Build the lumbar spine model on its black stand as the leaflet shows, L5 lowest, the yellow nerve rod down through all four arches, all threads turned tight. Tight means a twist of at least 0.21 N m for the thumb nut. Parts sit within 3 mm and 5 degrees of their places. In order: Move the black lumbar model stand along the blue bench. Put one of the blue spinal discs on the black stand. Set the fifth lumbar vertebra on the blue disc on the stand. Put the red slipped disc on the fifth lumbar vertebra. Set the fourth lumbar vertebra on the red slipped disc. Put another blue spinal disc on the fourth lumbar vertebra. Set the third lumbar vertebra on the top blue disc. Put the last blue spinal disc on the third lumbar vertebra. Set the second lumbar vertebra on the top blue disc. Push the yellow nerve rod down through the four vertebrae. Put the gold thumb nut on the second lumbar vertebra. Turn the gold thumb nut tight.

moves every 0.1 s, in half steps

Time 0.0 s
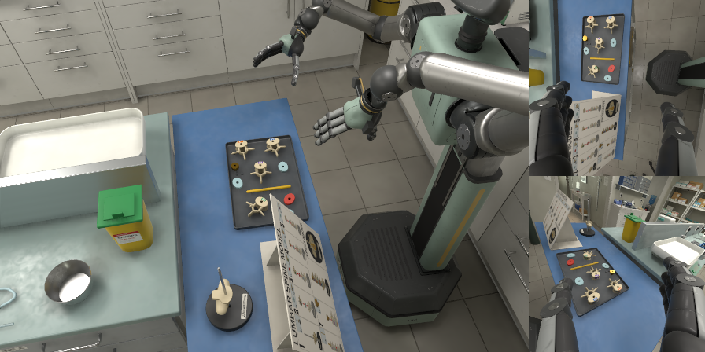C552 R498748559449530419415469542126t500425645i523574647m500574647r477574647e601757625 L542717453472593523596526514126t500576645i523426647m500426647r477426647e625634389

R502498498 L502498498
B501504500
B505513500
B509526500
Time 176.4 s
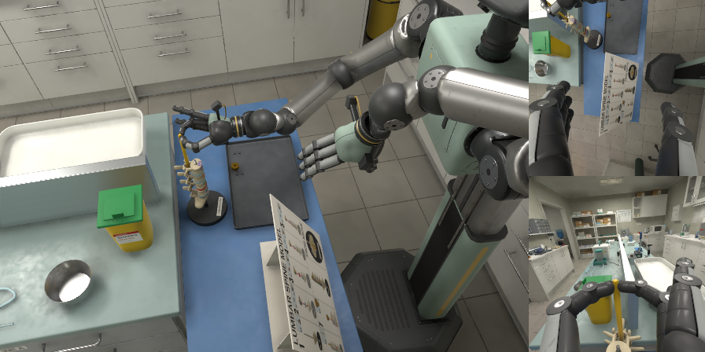C552 R430724463402499482482502598003t500488629i523588641m500508631r477584643e551734534 L529681398472593523596526514126t500576645i523426647m500426647r477426647e612597335

R502540502e503506492
R502532500e501504494
R502518502e501504494
R504508501e501502496
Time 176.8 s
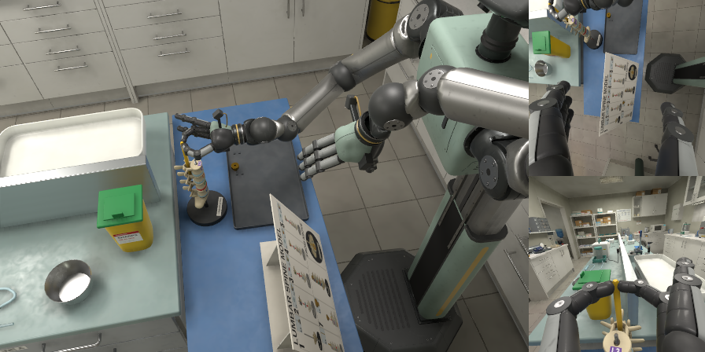C552 R430731463402499482482502598003t500488629i523588641m500508631r477584643e552735533 L529681398472593523596526514126t500576645i523426647m500426647r477426647e612597335

Re498500498
hold
hold
R500500500
R500504500500502498500
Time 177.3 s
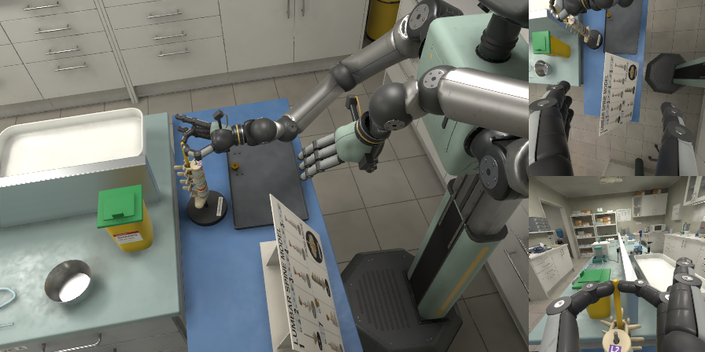C552 R430732463402499482482501598003t500488629i523588641m500508631r477584643e552735533 L529681398472593523596526514126t500576645i523426647m500426647r477426647e612597335

R498510500
R498520500503500496500
R500532498
R502540500
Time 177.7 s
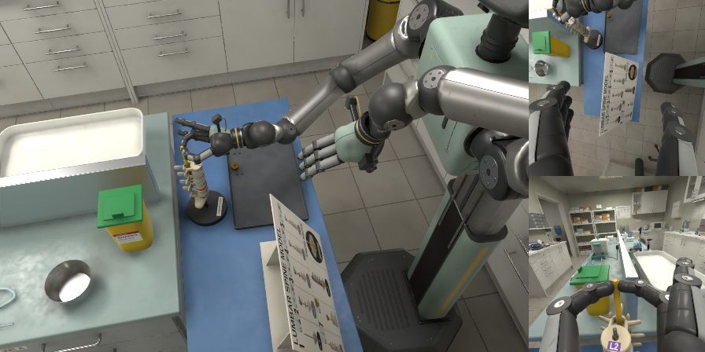C552 R429737463401502483483501599003t500488629i523588641m500508631r477584643e553736531 L529681398472593523596526514126t500576645i523426647m500426647r477426647e612597335

R502544500e502506490
R502542500
R502530500
R504520501
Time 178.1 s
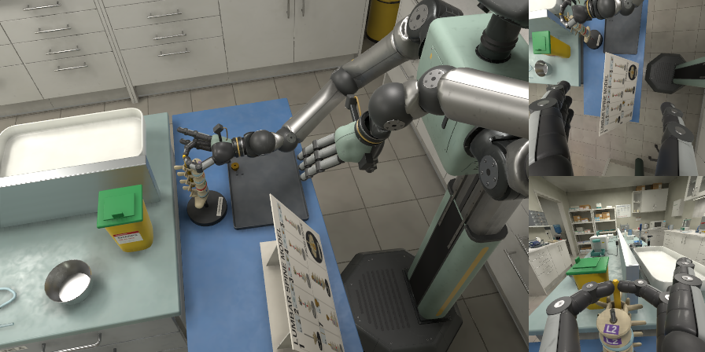C552 R429746463401502483483501599003t500488629i523588641m500508631r477584643e554738529 L529681398472593523596526514126t500576645i523426647m500426647r477426647e612598335

R504508503
hold
R502498500
hold
R502498500
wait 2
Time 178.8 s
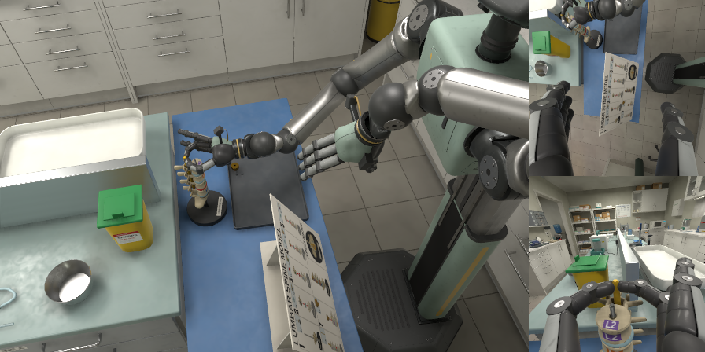C552 R429747463401502483483501599003t500488629i523588641m500508631r477584643e554738529 L529681398472593523596526514126t500576645i523426647m500426647r477426647e612598335

R504502503
R504506503500500502500
R504510503497500504500
R504512501497500504500
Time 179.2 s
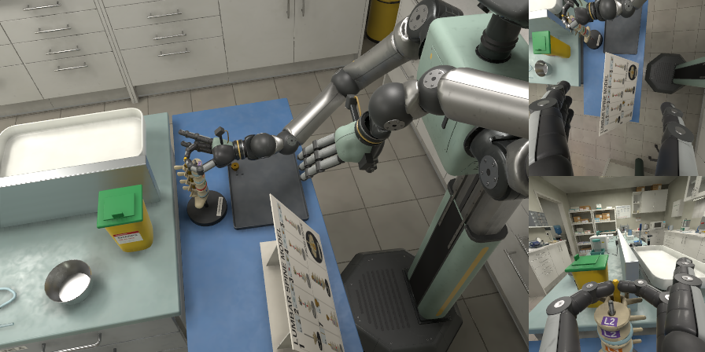C552 R429749463401501483483501599003t500488629i523588641m500508631r477584643e554739528 L529681398472593523596526514126t500576645i523426647m500426647r477426647e612598335

R504512501499500504500
R504508501
R504506501
R502502500
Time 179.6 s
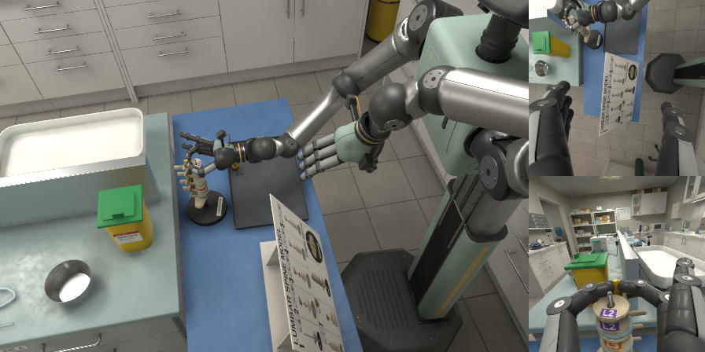C552 R430751463401499483483501599003t500488629i523588641m500508631r477584643e555740527 L529681398472593523596526514126t500576645i523426647m500426647r477426647e612598335

hold
Rt500503498m500495497r500503499
Rt500501500m500499500r500501500
Rt500499500m500501500
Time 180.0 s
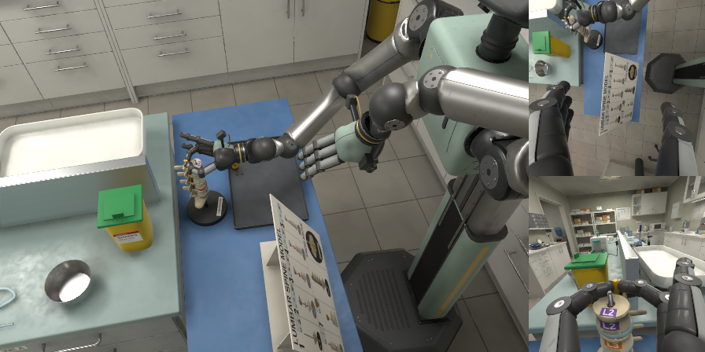C552 R430751463401499483483501599003t500487629i523588641m500509631r477585643e555740527 L529681398472593523596526514126t500576645i523426647m500426647r477426647e612598335

Rr500498501
Rt500498500m500501500
Rt500498500i500501499m500502500r500499500
Rt500494500i500503498m500506500r500505497
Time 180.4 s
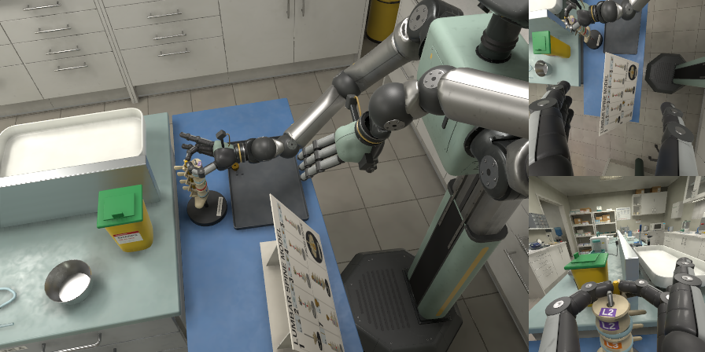C552 R430751463401499483483501599006t500486629i523588641m500510631r477583644e555740527 L529681398472593523596526514126t500576645i523426647m500426647r477426647e612598335

Rt500492500i500509494m500507499r500512492
Rt500492500i500508494r500513491
Rt500494500i500511491r500511492
Rm500501500r500509493
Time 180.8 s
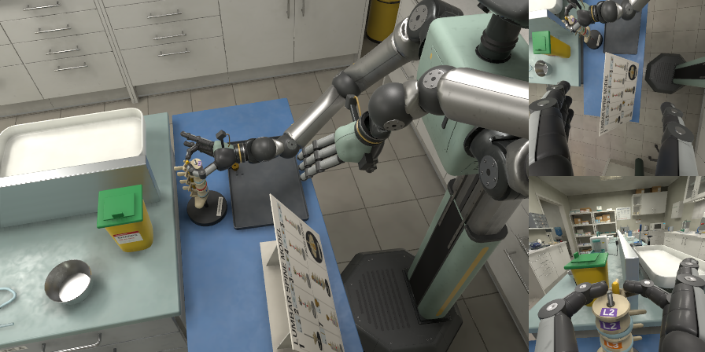C552 R430751463401499483483501599020t500479629i523593637m500516630r477595635e555740527 L529681398472593523596526514126t500576645i523426647m500426647r477426647e612598335

Ri500508493r500507494
Rt500499500
Rt500501500i500506495
Rt500503500
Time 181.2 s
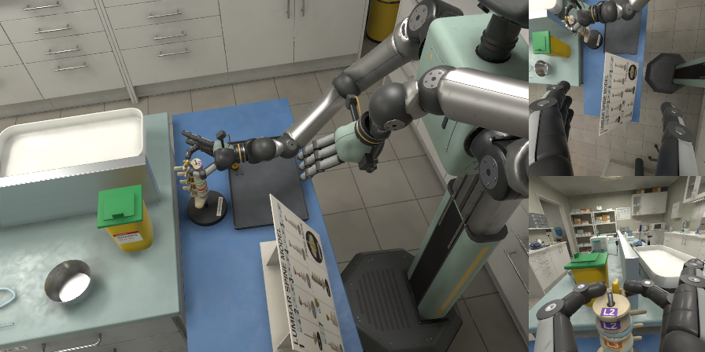C552 R430751463401499483483501599022t500477629i523597634m500516630r477602630e555740527 L529681398472593523596526514126t500576645i523426647m500426647r477426647e612598335

Ri500506494
Ri500503497
Rt500502500
R502494500i500502498
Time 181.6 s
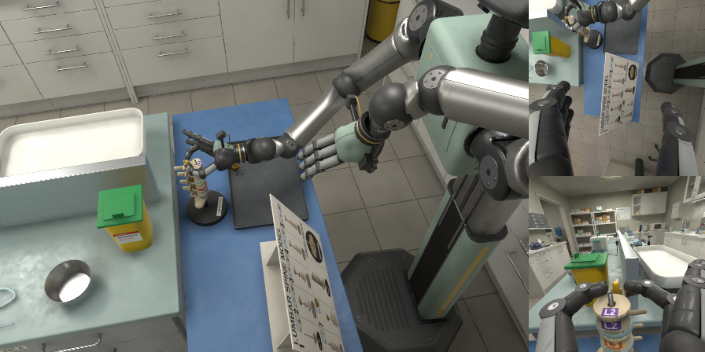C552 R430751463401499483483501599019t500480629i523600631m500516630r477602629e555740527 L529681398472593523596526514126t500576645i523426647m500426647r477426647e612598335

R502488500t500502500
R506476503500500498500t500501500
R510464504501500494500t500501500
R517456505502500488500t500496500m500504500e495484532
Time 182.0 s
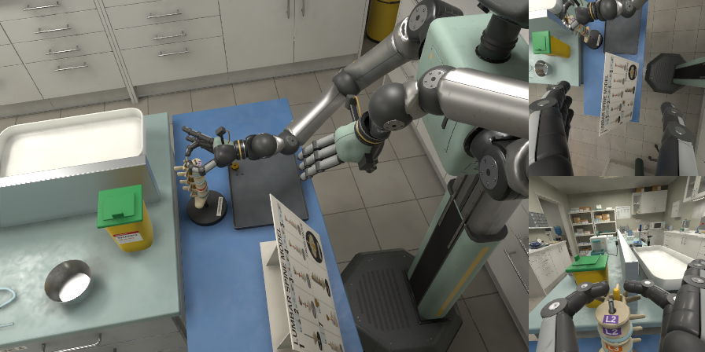C552 R430747463401501483483501599018t500481629i523600632m500516630r477602629e555739529 L529681398472593523596526514126t500576645i523426647m500426647r477426647e612598335

R527452506503500478500t500495500m500506500e496478540
R535452508505500470500t500495500m500506500e497478542
R540454506505500468500e496480536
R536462506504500472500e496482526
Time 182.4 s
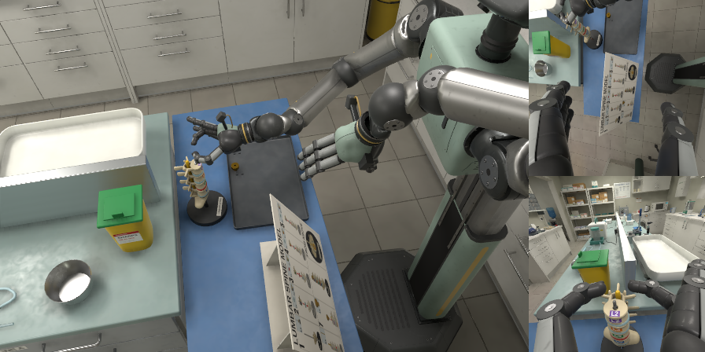C552 R437737464404521483483502599028t500476629i523600632m500522631r477602629e555734538 L529681398472593523596526514126t500576645i523426647m500426647r477426647e612598335

R526474504503500480500
R516484503504500488500
hold
R502496500
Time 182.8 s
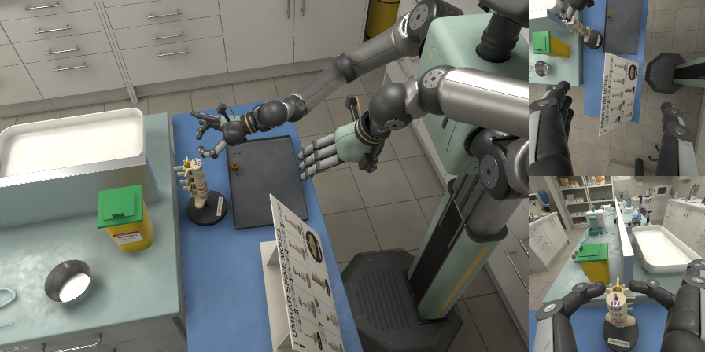C552 R441734465406531484484501599030t500476629i523600632m500523631r477602629e554733540 L529681398472593523596526514126t500576645i523426647m500426647r477426647e612597335

hold
hold
Rt500498502i500501499m500502502r500499501
Rt500487511i500496503m500512511r500492506
Rt500469517i500486509m500531516r500482512
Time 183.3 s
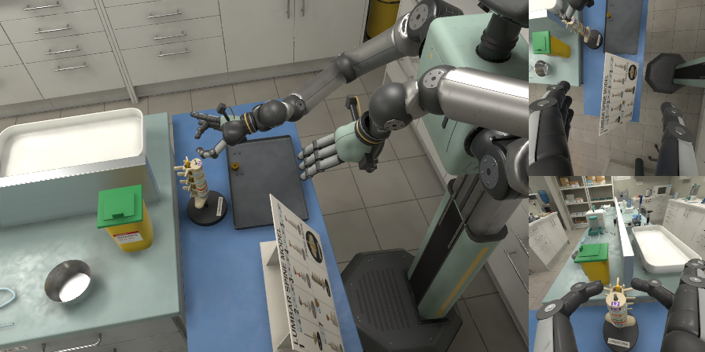C552 R441734465406531484483501599044t500469636i523595635m500531638r477598633e554733540 L529681398472593523596526514126t500576645i523426647m500426647r477426647e612597335

Rt500460515i500479512m500539514r500476515
Rt500464506i500483508m500533505r500480511
Rt500476500i500492503
Rt500487498m500511499r500494503
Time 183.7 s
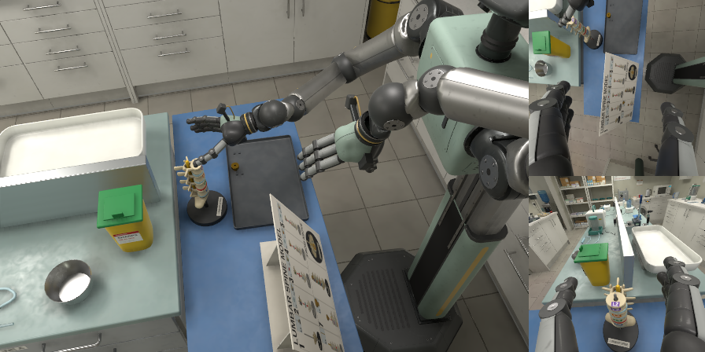C552 R441734465406531484483501599122t500428646i523575647m500569647r477576646e554733540 L529681398472593523596526514126t500576645i523426647m500426647r477426647e612597335

Rt500494498i500500499m500507499
Ri500499500
R502500500502500498500t500502499i500496500m500495500r500496500
R502502500505498495500t500505499i500493500m500491500r500492500
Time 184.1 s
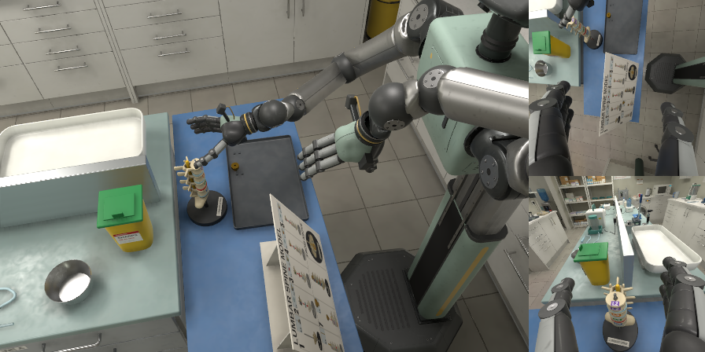C552 R441734465407532484483500599125t500427645i523572647m500570647r477572647e554733540 L529681398472593523596526514126t500576645i523426647m500426647r477426647e612597335

R500504498511498492500t500508500i500490500m500489500r500490500
R497506495518498489500t500510500i500490500m500490500r500490500
R495510493523496485500t500509500i500490500m500490500r500490500
R495510491525496482500t500508500i500490500m500489500r500490500
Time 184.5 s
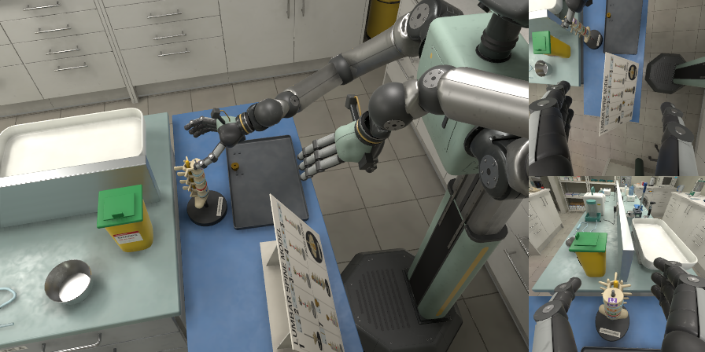C552 R440737464410543487481488597101t500438645i523559647m500557647r477559647e551732538 L529681398472593523596526514126t500576645i523426647m500426647r477426647e612597335

R495512493525496480500t500507500i500489500m500489500r500489500
R493512493525494480500t500507500i500489500m500489500r500489500
R495514493526492478500t500507500i500489500m500489500r500489500
R497512493524492479500t500508500i500489500m500489500r500489500
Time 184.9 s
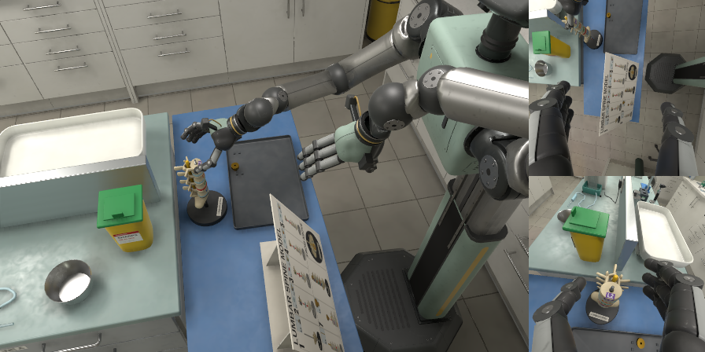C552 R438740462419558493473473592081t500445646i523546647m500544647r477545647e547734528 L529681398472593523596526514126t500576645i523426647m500426647r477426647e612597335

R497510495517494484500t500509500i500489500m500489500r500489500
R499506496512496490500t500509500i500489500m500489500r500489500
R500502498507496493500t500510500i500489500m500495500r500490500e489498480
Rt500510500i500495500m500495500r500495500
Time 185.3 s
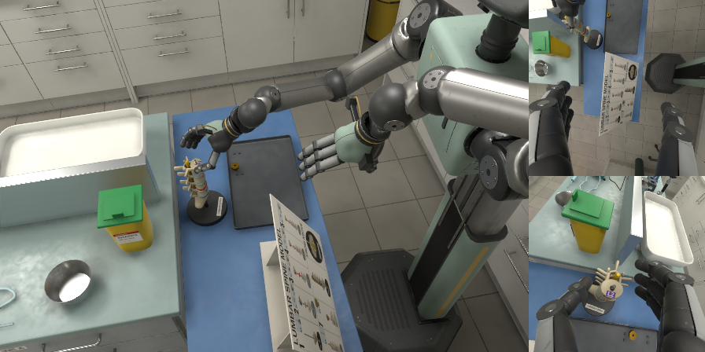C552 R437742462423564495468468589061t500455646i523533647m500533647r477533647e545734521 L529681398472593523596526514126t500576645i523426647m500426647r477426647e612597335

Rt500510499i500496499r500496499
Rt500510499
Rt500500499
Rt500503499i500497500m500496499r500497500
Rt500502500i500499500m500499499r500499500
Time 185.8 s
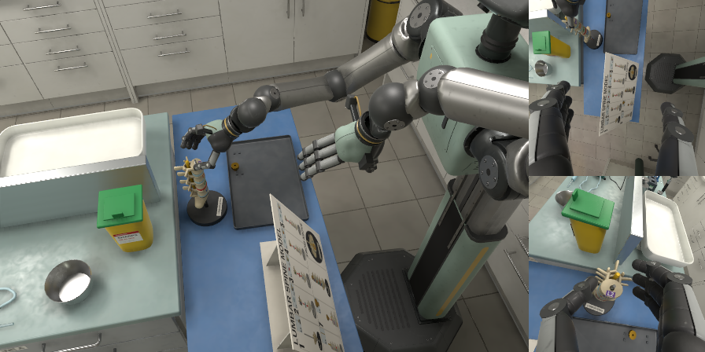C552 R437742462424564495468468589049t500463645i523529646m500529647r477530646e545734521 L529681398472593523596526514126t500576645i523426647m500426647r477426647e612597335

Rt500505500
Rt500505500m500501500
R502502500t500502500i500499500m500499500r500499500
R502506502i500501500m500500501r500501500
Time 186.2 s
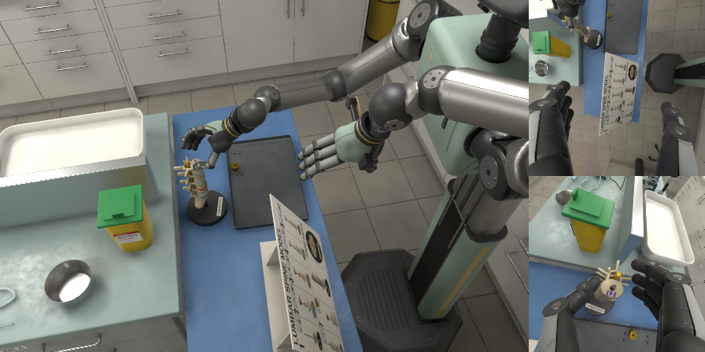C552 R437743462424564495468468589045t500467645i523529646m500529646r477529646e545734521 L529681398472593523596526514126t500576645i523426647m500426647r477426647e612597335

R502514502t500501500m500501500
R502522502m500501500
R500524500
R500520500t500501500
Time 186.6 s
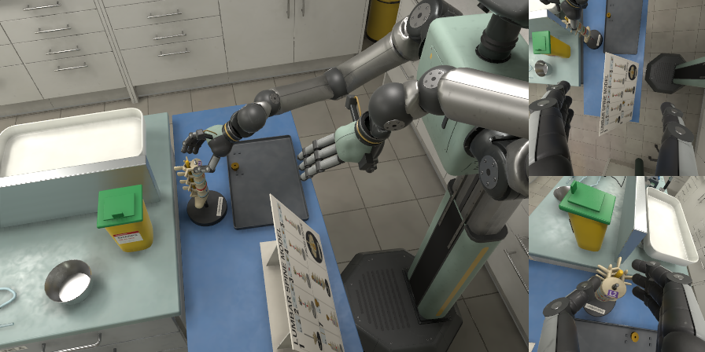C552 R437748462424564495468468589045t500467645i523530646m500530647r477530646e545734523 L529681398472593523596526514126t500576645i523426647m500426647r477426647e612597335

R502516502
R504514503
R504510501
R502504500
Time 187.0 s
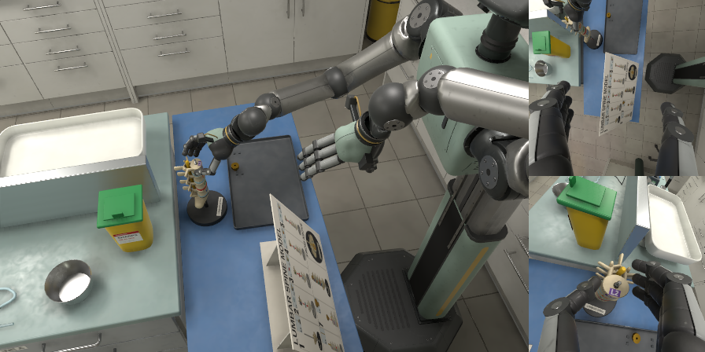C552 R437751462424564495468468589045t500468645i523530646m500530647r477530646e546734524 L529681398472593523596526514126t500576645i523426647m500426647r477426647e612597335

R502502500
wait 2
Rm500499500
Rt500504500i500497500m500496500r500497500
Rt500507500i500493500m500493500r500493500
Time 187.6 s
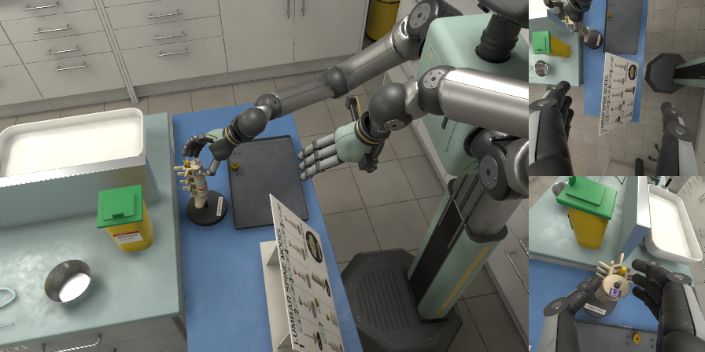C552 R437751462424564495468468589043t500468645i523530646m500529647r477530646e546734524 L529681398472593523596526514126t500576645i523426647m500426647r477426647e612597335

Rt500510500i500490500m500495500r500490500
Rt500505500i500496500m500495500r500496500
Rt500498500i500496500m500495500r500496500
Rt500502499i500501500m500500501r500499500
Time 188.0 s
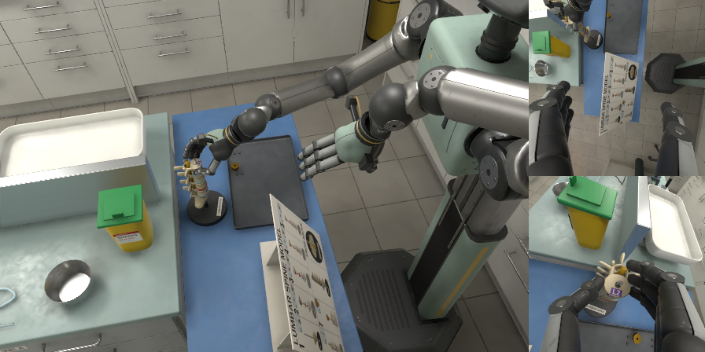C552 R437751462424564495468468589032t500473645i523522646m500522647r477524647e546734524 L529681398472593523596526514126t500576645i523426647m500426647r477426647e612597335

Rt500506499i500499500m500500499r500498500
Rt500510497i500498499m500499499r500497499
Ri500497499m500498499
Rr500496499
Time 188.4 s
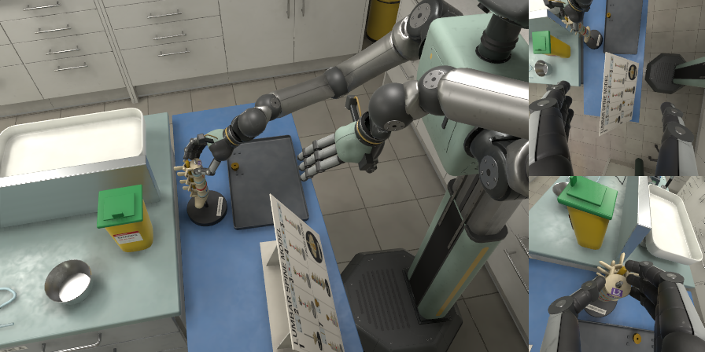C552 R437751461424564495468468589029t500475644i523520645m500521646r477524647e546734524 L529681398472593523596526514126t500576645i523426647m500426647r477426647e612597335

Rt500507498r500495499
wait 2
R501498504500502500500
R501498504500504500500
R501500504500506500500
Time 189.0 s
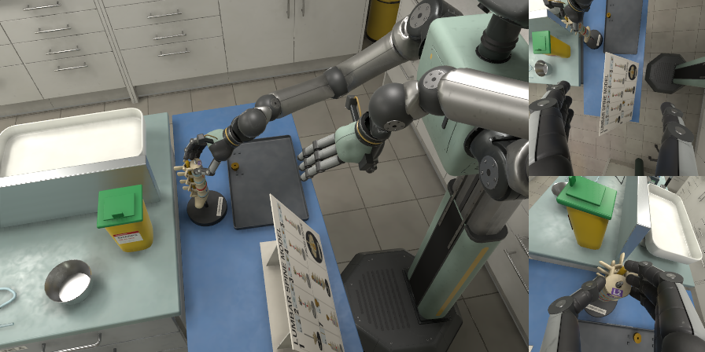C552 R437751461424564496469468590028t500475644i523519645m500521646r477524647e545734524 L529681398472593523596526514126t500576645i523426647m500426647r477426647e612597335

R501500504500510500500
R501500504500512500500
R501500504500510500500t500506499r500494498
R501500504500508500500
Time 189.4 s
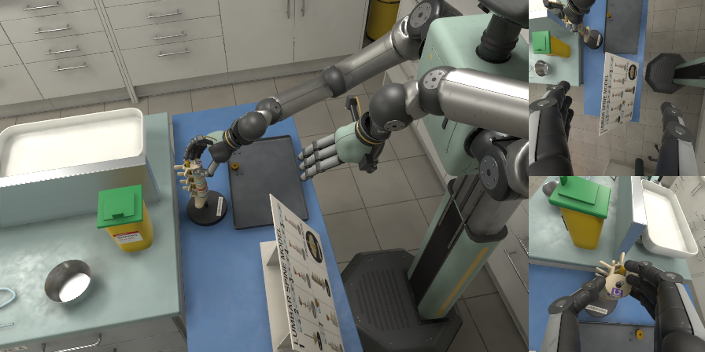C552 R437751461424564502475468592028t500475644i523519645m500521646r477524647e544732523 L529681398472593523596526514126t500576645i523426647m500426647r477426647e612597335

Rr500495499
Rt500503499r500498500
Rt500500499r500501501
Ri500501500m500501500r500501500
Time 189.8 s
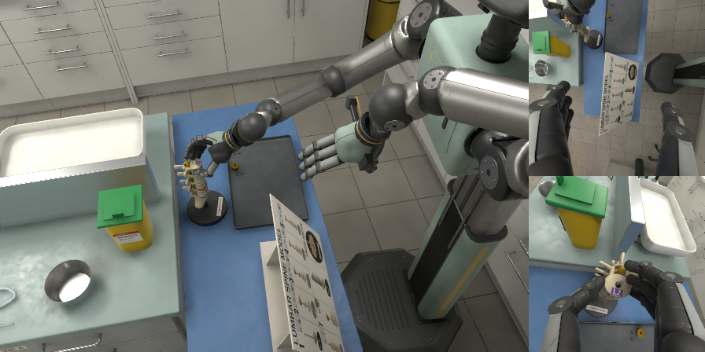C552 R437751461424564503477469592029t500474645i523519645m500521646r477525647e543732523 L529681398472593523596526514126t500576645i523426647m500426647r477426647e612597335

Rt500499500r500501500
Ri500502500m500502500r500502500
Rt500499500i500503500m500503500r500503500
R502498502t500495500i500507500m500507500r500505500
Rt500494500i500508501m500507500
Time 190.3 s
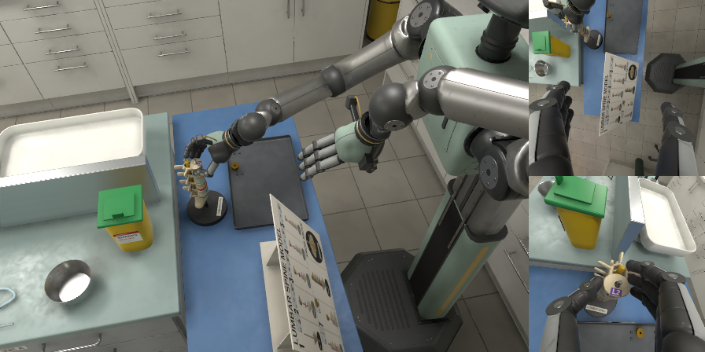C552 R437751462424565503477468592036t500471645i523523645m500524646r477528647e543732523 L529681398472593523596526514126t500576645i523426647m500426647r477426647e612597335

Rt500494500i500507501
Rt500498501m500503501
Rt500500501
Rt500501500
Ri500501500
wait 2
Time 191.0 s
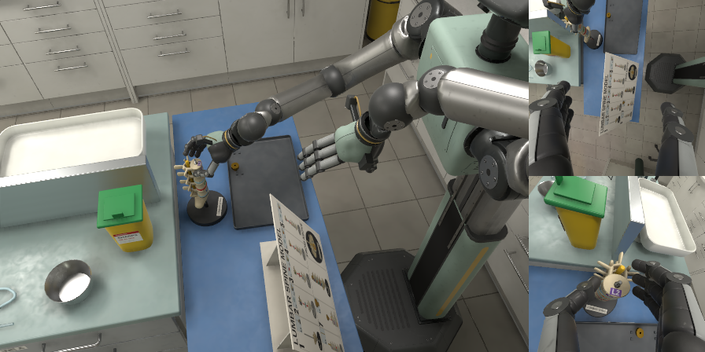C552 R437751462424565503477468592045t500467645i523530646m500530647r477530647e543732523 L529681398472593523596526514126t500576645i523426647m500426647r477426647e612597335

hold
R508490501
R518480501
R536466502
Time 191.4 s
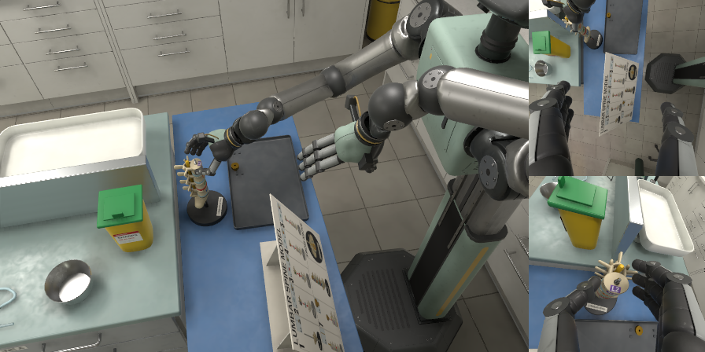C552 R439748462424564503477468592045t500467645i523530646m500530647r477530647e544732524 L529681398472593523596526514126t500576645i523426647m500426647r477426647e612597335

R551460508
R558470519502502500500
R553490535504504501500t500501500i500499500m500498500r500498500
R540516553504508501500t500505500i500495500m500494500r500494500
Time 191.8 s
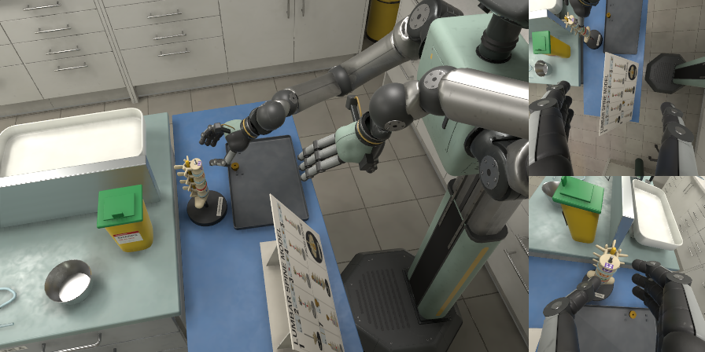C552 R451744467423564505479467592044t500468645i523530646m500529647r477530647e550735528 L529681398472593523596526514126t500576645i523426647m500426647r477426647e612598335

R524542567504510501500
R517558574506510501500t500505500i500496500m500494500r500494500
R514560575508510501500t500505500i500496500m500495500r500495500
R513568571508512499500t500505500i500496500e504460563
